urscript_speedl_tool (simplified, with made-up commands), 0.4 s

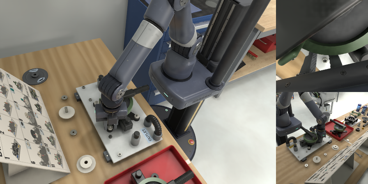R -17 716 457, 0 100 0, 98 0 21, 27. Base. Camera 740, 10 74 67, 99 -13 0

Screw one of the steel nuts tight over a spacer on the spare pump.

speedl(in_tool([-0.022, -0.002, -0.060, 0.00, 0.00, -0.18]), a=5)
rq_move(200)
set_base([0.000, 0.000, 0.000])
